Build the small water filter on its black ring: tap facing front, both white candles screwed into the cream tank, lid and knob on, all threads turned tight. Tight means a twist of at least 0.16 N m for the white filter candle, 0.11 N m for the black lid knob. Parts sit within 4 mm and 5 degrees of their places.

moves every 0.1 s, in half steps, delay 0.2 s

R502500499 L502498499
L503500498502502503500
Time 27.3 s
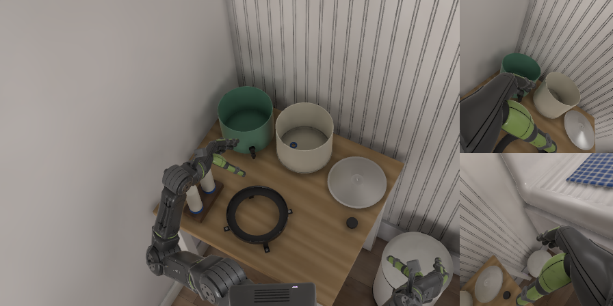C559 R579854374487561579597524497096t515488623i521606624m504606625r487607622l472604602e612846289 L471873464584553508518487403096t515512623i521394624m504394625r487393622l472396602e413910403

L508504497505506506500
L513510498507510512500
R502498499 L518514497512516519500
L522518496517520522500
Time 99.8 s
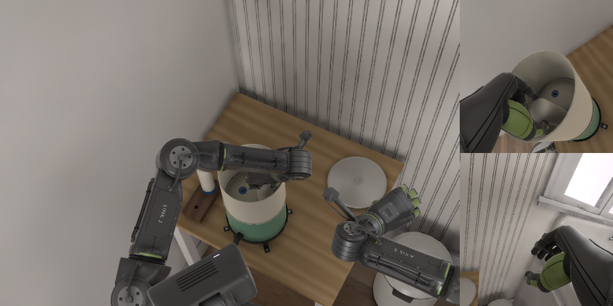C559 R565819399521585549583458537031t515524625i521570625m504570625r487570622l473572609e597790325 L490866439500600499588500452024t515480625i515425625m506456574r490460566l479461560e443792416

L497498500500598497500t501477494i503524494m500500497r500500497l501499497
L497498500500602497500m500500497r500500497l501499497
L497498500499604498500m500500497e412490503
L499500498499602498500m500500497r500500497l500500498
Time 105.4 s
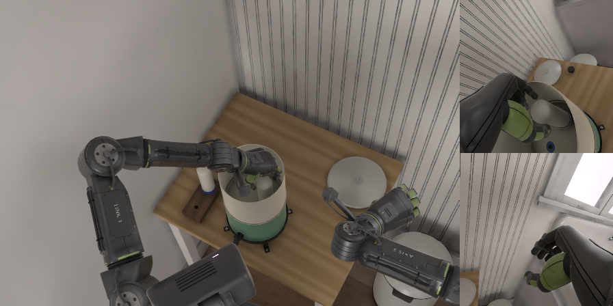C559 R565819400522585549583458537031t515524625i521570625m504570625r487570622l473572609e597790325 L490865439500600499411500454034t515487624i515420626m506456574r490459566l478461560e402781413

L498498501501434502500e504550519
L500496500501412502500
L500498500503398500500
L502498499503396500500
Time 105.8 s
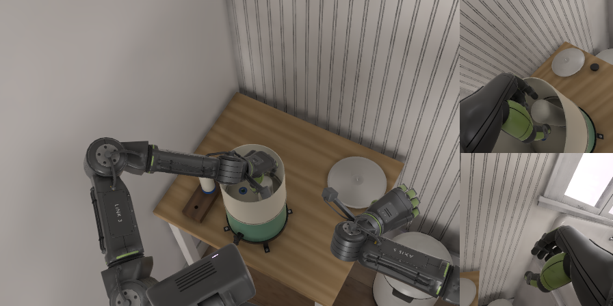C559 R564819400522585549583458537031t515524625i521570625m504570625r487570622l473572609e597790325 L490865439500600498448498414034t515487624i515420626m506456574r490459566l478461560e405788416

L500500497501396502500
L500500497501396502500e597506502
L498502497501394502500
L498502497498394501500e591508492
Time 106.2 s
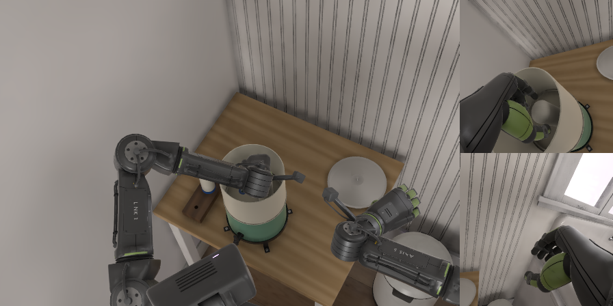C559 R565819399522585549583458537031t515524625i521570625m504570625r487570622l473572609e597790325 L490865439500600499523499403034t515487624i515420626m506456574r490459566l478461560e424789418

L498502497498402501500
L499500498501412502500
L499502496500430500500
L499502496500448500500t500501500e534516495
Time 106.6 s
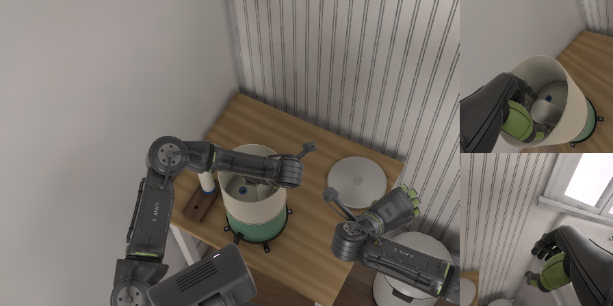C559 R565819400522584549583458537031t515524625i521570625m504570625r487570622l473572609e597790325 L490865439500600499577499437032t515485624i515420626m506456574r490459566l478461560e437791417

L499502498500470500500
Lt500502500
Lt501503500
hold
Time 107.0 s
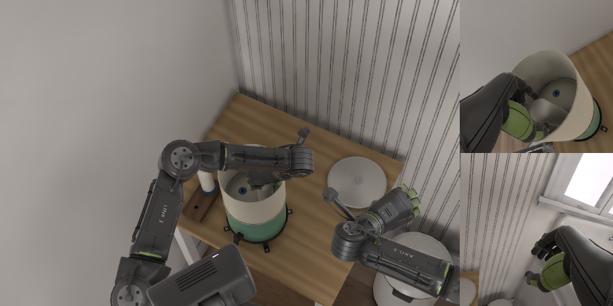C559 R565819400522584549583458537031t515524625i521570625m504570625r487570622l473572609e597790325 L490866439500600499594500465031t515484624i515420626m506456574r490459566l478461560e444794416

Lt500499500i500503500
Lt500496500i500505500
L499498498t500495500i500505500
L496498498500502500500t500496500i500506500
Lt500496500i500501500
L497498500500514500500t500496500
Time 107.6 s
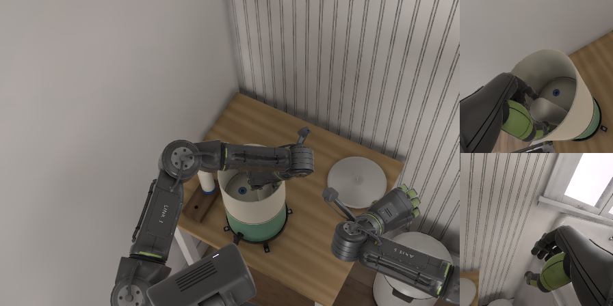C559 R565819399521585549583458537031t515524625i521570625m504570625r487570622l473572609e597790325 L490866439500600499594500465026t515480625i515423626m506456574r490459566l478461560e444794416

L497498500500532500500t500495499i501508499l500500499
L497498500500554500500t501487497i502518496m500500497r500500498l501500498
L494498499499574498500t501479494i503526493r500500497l501500497
L497498500499586498500t501478494m500500497e446476505
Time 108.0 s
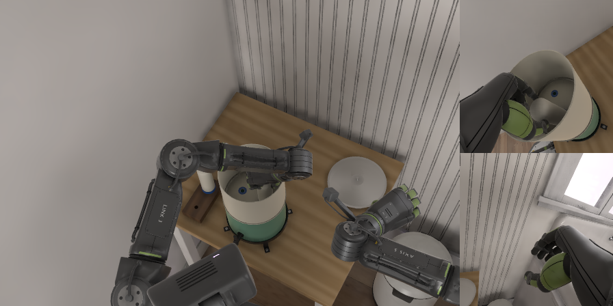C559 R565819399521585549583458537031t515524625i521570625m504570625r487570622l473572609e597790325 L490866439500600499589500454024t516479625i515423626m506456574r490459566l478461560e442794417

L497498500499590498500i503524494m500500497r500500497l501500497
L497498500500592497500t501477494m500500497r500500497e430482503
L497498500500594497500m500500497l501500498
L499498498500594500500m500500497r500500497l500500498
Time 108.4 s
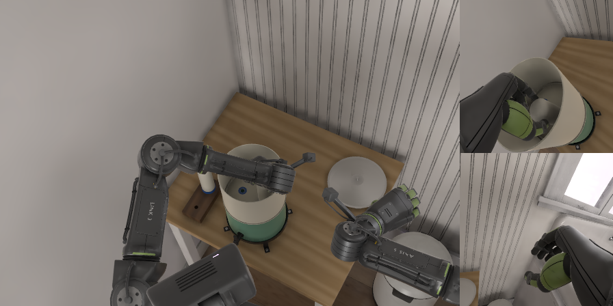C559 R565819399521584549583458537031t515524625i521570625m504570625r487570622l473572609e597790325 L490866439500600499547499412022t516478624i515426625m507456570r490460563l479461557e431789418

L500498500500592500500e418500497
L500500500499592498500m500500497r500499497l500500498
L499500498499594498500e427504490
L499500498499586498500m500500497l500499498
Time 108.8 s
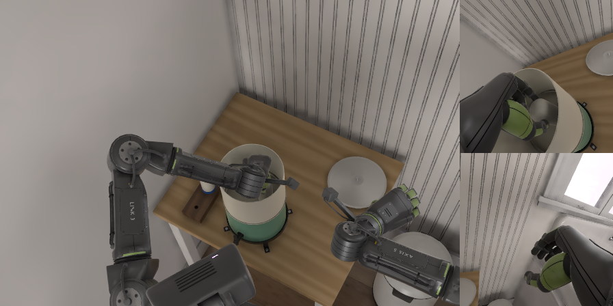C559 R564819400521584549583458537031t515524625i521570625m504570625r487570622l473572609e597790325 L490866439500600499479499402022t515479624i515427625m507456567r490460559l479461554e414788417

L499500498499574498500e466496491
L499500498499566498500m500499498r499499499l500499499
L499502498500562500500
L500500497500558500500e485528504
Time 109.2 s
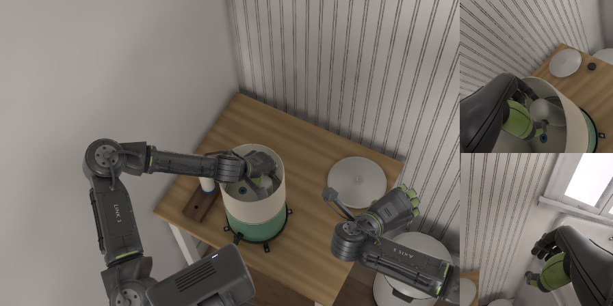C559 R564819400522584549583458537031t515524625i521570625m504570625r487570622l473572609e597790325 L490866439500600499425499434022t515479624i515427625m507456564r490459557l479460552e401788415

L500500497499558498500r500499499l500499499e477564510
L500500497499562498500e480590513
L500500497500568500500e495596514
L500500497500568500500
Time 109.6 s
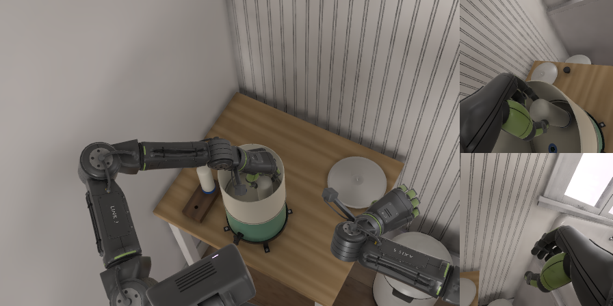C559 R564819399522584549583458537031t515524625i521570625m504570625r487570622l473572609e597790325 L490866440500600499403500477023t515479624i515427625m507455562r490458556l478459551e396799416

L499500496499558498500
L499500496499542498500
L499500496500522500500
hold
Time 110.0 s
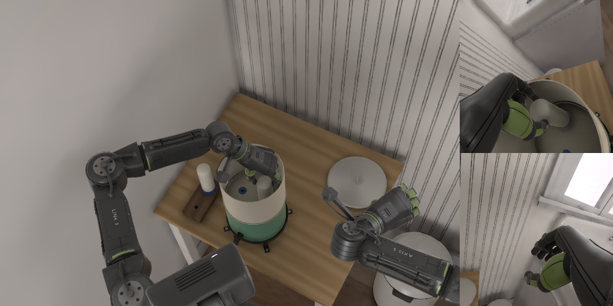C559 R565819400522585549583458537031t515524625i521570625m504570625r487570622l473572609e597790325 L490866440501600499402501521023t516479624i515427625m507455562r490457556l478459551e399810418

hold
Lt502472492i503527492l500499500
L500502497t503470491i504529491
L499506498500504500500t503470490
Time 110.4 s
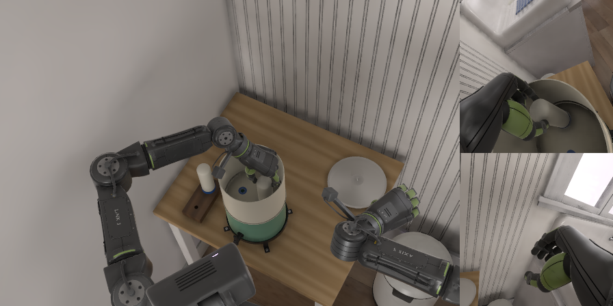C559 R564819400522584549583458537031t515524625i521570625m504570625r487570622l473572609e597790325 L490866440501600499404501527023t515479624i515427625m507455562r490457556l478459551e399810418

L499506498500516500500
L499508496500526500500
L499508496498530501500
L499508496498530501500
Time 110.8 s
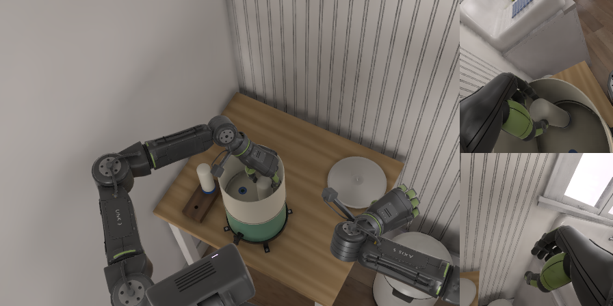C559 R564819399522584549583458537031t515524625i521570625m504570625r487570622l473572609e597790325 L490866440501600499407501537023t515479624i516427625m507455562r490457556l478458551e402811419

L499510496500530500500
L498508497500530500500
L498508497501530502500
L499510496501530502500
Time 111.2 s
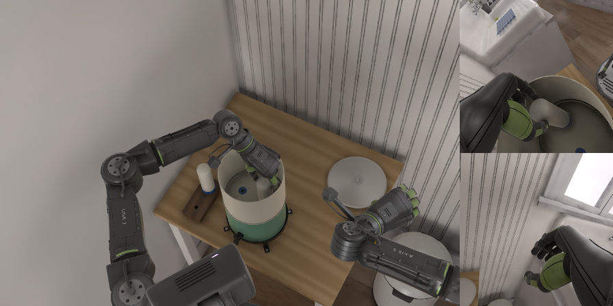C559 R564819399522584549583458537031t515524625i521570625m504570625r487570622l473572609e597790325 L490866440501600499417501556022t515478624i516427625m507455562r490457556l478458551e407813420

L498510497498532501500
L498508497498528501500
L498508497498520501500
L498508497500514500500
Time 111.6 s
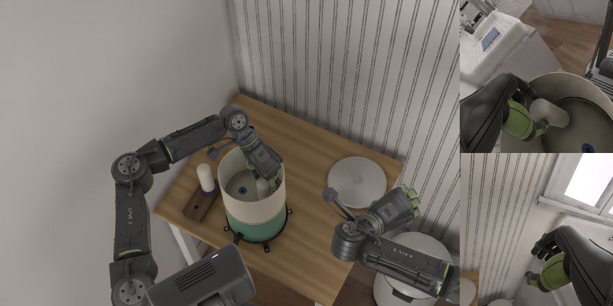C559 R565819399522584549583458537031t515524625i521570625m504570625r487570622l473572609e597790325 L490867440501600499430501571022t516479624i516427625m507455562r490457556l478458551e411814421

L496508495501512502500
L498498497500496500500
hold
hold
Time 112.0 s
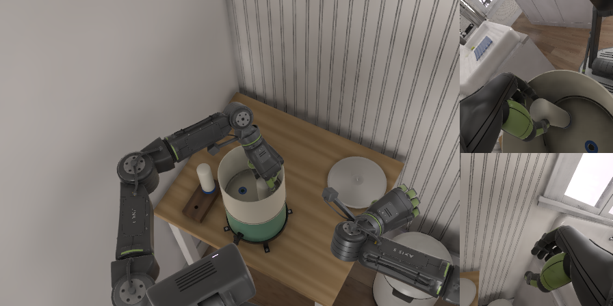C559 R565819400522584549583458537031t515524625i521570625m504570625r487570622l473572609e597790325 L490866440501600499436501577023t517479624i516427625m507455562r490457556l478458551e415815421

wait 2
Lt501484497i501515497
Lt500499500i500500501
Lt500502500i500498500
Lt500504500i500496500
Lt500507500i500494500m500501503r500501502l500501501
